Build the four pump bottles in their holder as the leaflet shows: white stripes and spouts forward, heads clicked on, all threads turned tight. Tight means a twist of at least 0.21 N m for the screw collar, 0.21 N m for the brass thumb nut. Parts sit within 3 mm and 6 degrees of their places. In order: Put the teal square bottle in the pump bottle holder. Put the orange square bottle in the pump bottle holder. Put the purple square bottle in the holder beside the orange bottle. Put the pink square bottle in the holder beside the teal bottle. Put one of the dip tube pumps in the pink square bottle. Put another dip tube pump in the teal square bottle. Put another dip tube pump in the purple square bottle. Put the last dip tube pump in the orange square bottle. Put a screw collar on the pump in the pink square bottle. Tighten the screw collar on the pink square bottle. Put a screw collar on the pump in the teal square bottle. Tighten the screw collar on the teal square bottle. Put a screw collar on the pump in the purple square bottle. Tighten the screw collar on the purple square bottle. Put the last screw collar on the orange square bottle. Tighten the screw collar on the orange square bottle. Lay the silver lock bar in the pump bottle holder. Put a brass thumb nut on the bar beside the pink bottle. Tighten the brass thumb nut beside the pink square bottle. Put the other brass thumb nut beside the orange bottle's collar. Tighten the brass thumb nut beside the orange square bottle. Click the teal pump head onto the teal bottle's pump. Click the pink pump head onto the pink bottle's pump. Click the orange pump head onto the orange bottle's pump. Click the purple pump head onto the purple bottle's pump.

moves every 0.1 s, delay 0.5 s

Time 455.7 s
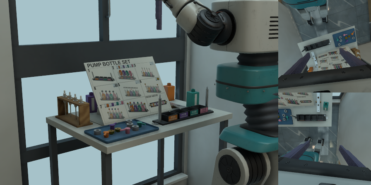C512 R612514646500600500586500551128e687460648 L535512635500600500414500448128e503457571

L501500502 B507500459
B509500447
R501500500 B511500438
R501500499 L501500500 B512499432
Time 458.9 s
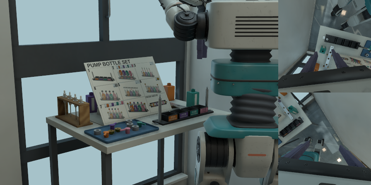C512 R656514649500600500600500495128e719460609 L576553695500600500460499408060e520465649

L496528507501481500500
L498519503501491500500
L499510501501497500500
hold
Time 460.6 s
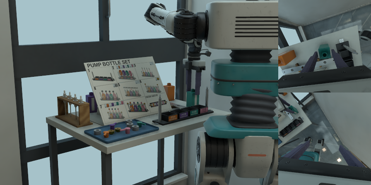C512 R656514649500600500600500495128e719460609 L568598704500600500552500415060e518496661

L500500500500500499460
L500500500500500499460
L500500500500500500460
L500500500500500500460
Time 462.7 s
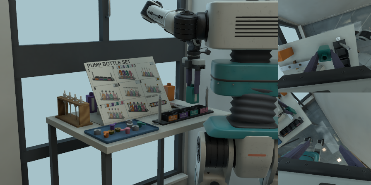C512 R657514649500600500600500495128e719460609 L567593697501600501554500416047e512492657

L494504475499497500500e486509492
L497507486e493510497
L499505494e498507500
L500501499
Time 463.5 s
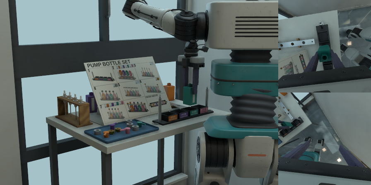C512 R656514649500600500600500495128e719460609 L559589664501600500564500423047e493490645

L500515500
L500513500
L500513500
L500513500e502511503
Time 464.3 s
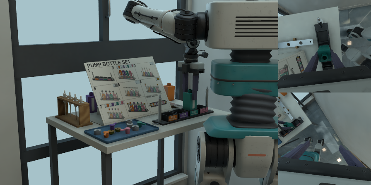C512 R656514649500600500600500495128e719460609 L559595663500600500564500423047e494494647

L500500500
hold
L500500500500500500510
L500500500500500500508
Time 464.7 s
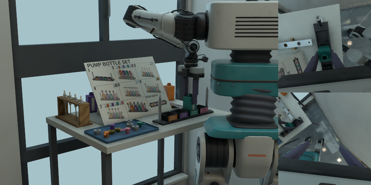C512 R656514649500600500600500495128e719460609 L559600663500600500563500423047e494499647

hold
hold
hold
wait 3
L500489500
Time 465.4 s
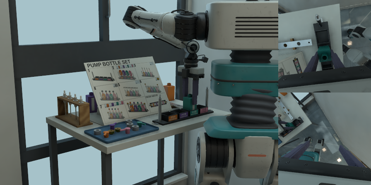C512 R656514649500600500600500495128e719460609 L559600663500600500563500423053e494499647

L500476500500500500503
L500461501500499500500
L499450504500498500500
L497447515500493500500e493476488
L495454527501487499500e497479491
L492472543502479498500
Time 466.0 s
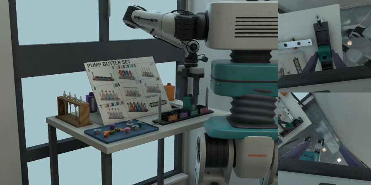C512 R656514649500600500600500495128e719460609 L559599663500600500564500423055e493499647

L489491555503473497500
L488504560504471498500
L487511561505471498500
L487513560506471499500e516505515
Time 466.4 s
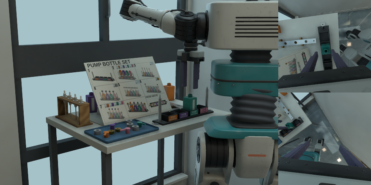C512 R656514649500600500600500495128e719460609 L559579666501600501567500426058e490490642

L486514561506471500500e520504517
L486514562507470500500
L486514561507470500500
L485513561507471501500
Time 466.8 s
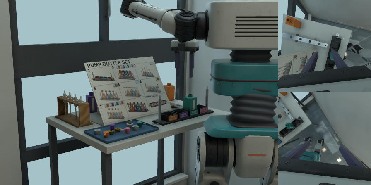C512 R656514649500600500600500495128e719460610 L554572688503600506590499456058e491489643

L485513559506472502500
L487514552505475502500
L490515543505479502500
L493515529504486502500
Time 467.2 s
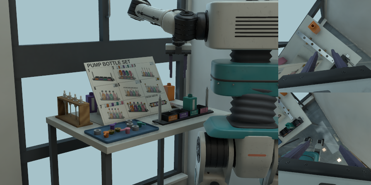C512 R656514649500600500600500495128e719460609 L548578715500599514600500499058e500492651

L496514516503493502500
L499508507
L500503503
hold
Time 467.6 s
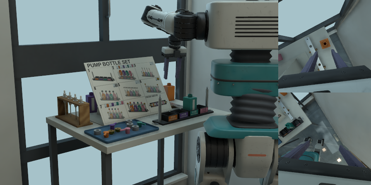C512 R656514649500600500600500495128e719460609 L542583739492598519592500540058e516500660

hold
L500507500500499500500
L500514500500498500500
L500519499
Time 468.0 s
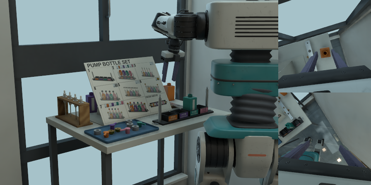C512 R656514649500600500600500495128e719460609 L540588747487597520585500552058e526506664

L500520500
L500518500
L501515500
L500513500
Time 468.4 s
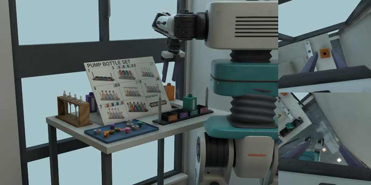C512 R656514649500600500600500495128e719460609 L539589748487597521585500552058e526507664

L500511500
L500506500
L500502500
hold
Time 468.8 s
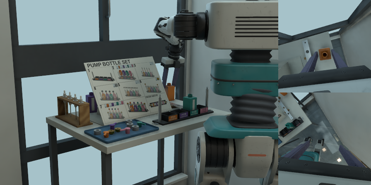C512 R656514649500600500600500495128e719460609 L540598748487597521585500553058e528512664

L500500500500500500460
L500500500500500500460
L500500500500500500460
L500500500500500500460
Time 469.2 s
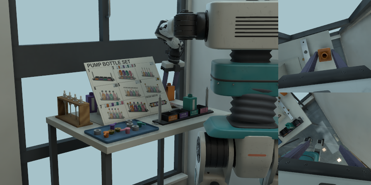C512 R656514649500600500600500495128e719460609 L540602748487597521585500553058e530515664

L500500500500500500490
L500500500500500500490
L500500500500500500490
hold
hold
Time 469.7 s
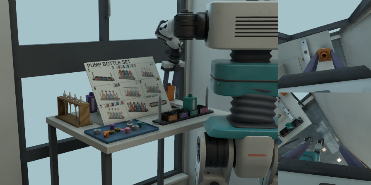C512 R656514649500600500600500495128e719460609 L540602748487597521585500553047e530515664

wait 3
L500490499
L501480495500503500500
L502475485500509500500
L503476475500515500500e461468489
L504477467499519500500e459468483
L506479457499524499500
L508480450499528499500
L508481446498531500500
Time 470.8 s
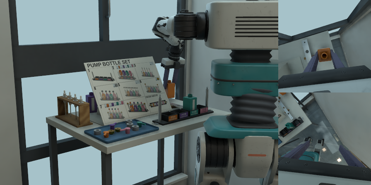C512 R657514649500600500600500495128e719460609 L540597746487597522587500550047e526511664

L509482443498533500500
L509482442499534500500
L509481442499534500500e468493467
L508481442498533500500e473494468
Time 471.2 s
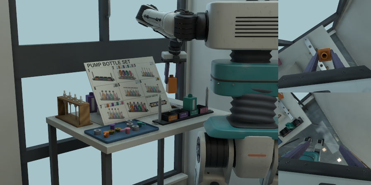C512 R657514649500600500600500495128e719460609 L542587730495597526598500520047e508498656

L508482441498533500500
L508482441498534500500
L508483444499533500500
L507487450499528500500
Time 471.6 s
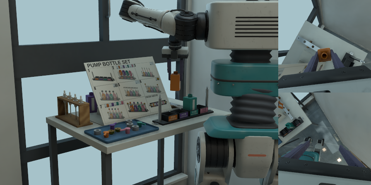C512 R656514649500600500600500495128e719460609 L546578705507596525596501471047e490492642

L505492459498523500500
L503499473498516500500
L502505484499509500500
L501505493499504500500
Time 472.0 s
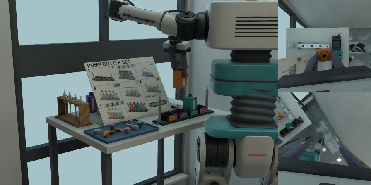C512 R656514649500600500600500495128e719460610 L550570680518597518570501428047e478492627

hold
hold
L500500500 B500500502
B497500512
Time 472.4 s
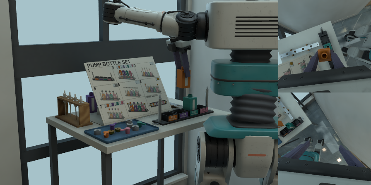C512 R656514649500600500600500495128e719460609 L552568665522597512546500411047e473495619

B493500529
B490500546
R498499499 L499500499501500500500 B488499556
L499500499 B488499558
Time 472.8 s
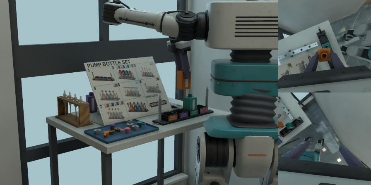C512 R656514649500600500600500495128e719460609 L552569664522597510544500410047e473496619

B489499551
B492500537
B496500519
R501501501 L501500502
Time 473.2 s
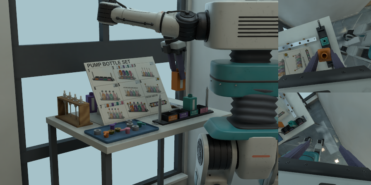C512 R648514651500600500600500505128e716460616 L543569655521597513553500415047e470496606

hold
hold
hold
L500511499
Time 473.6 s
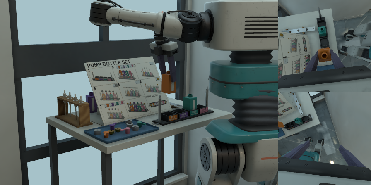C512 R637514652500600500598500519128e708460628 L532569641519597516564500423047e466496579

L500523500
L500535500
L500540500
L500534499
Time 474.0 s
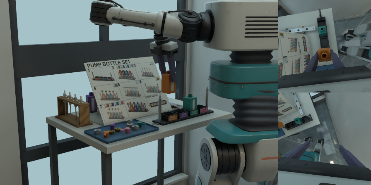C512 R637514652500600500598500519128e707460629 L533569642519597516564500423047e466496579

L500522499
L500510500
hold
L499500500
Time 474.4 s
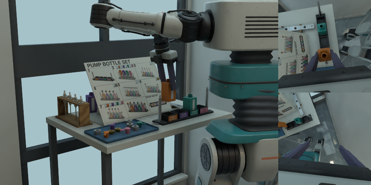C512 R637514652500600500598500519128e707460629 L533581642519597516564500423047e466498580

hold
L500501500
L501507500500501500500
L501513501
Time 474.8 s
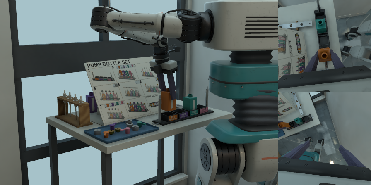C512 R637514652500600500598500519128e707460629 L533589641519597516564500423047e466501583

L500514501
L500513500
L500512499
L500512500
L500512500
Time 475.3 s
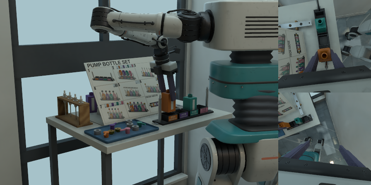C512 R637514652500600500598500519128e707460629 L533591641519597516563500423047e466502583

L500510500
L500505500
hold
hold
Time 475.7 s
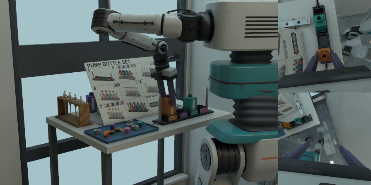C512 R637514652500600500598500519128e707460629 L533597642519597516563500423047e467504585

L500500500500500500510
L500500500500500500508
hold
hold
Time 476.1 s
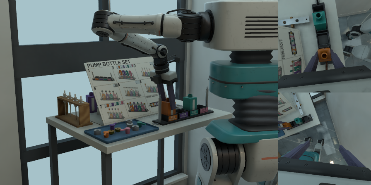C512 R637514652500600500598500519128e707460629 L533600642519597516563500423047e467505586

hold
hold
hold
hold
L500489500
